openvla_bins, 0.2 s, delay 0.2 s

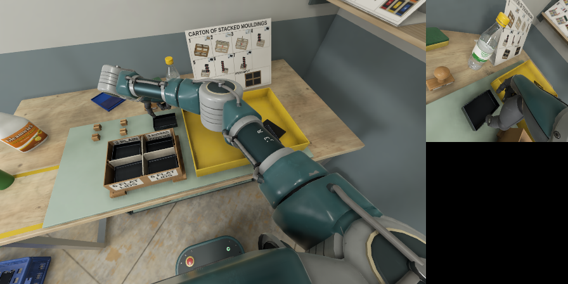R -211 -129 673, 1 56 83, 74 -56 37, 38, tips 15 10 124, 15 83 125, 6 43 74, -10 40 66, -22 39 60. Base. Camera 578, 0 -56 -83

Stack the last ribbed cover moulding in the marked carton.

127 137 142 128 128 128 100 128 128 128 128 128 128 128 128 128 128 128 128 128 128 128 128 128 128
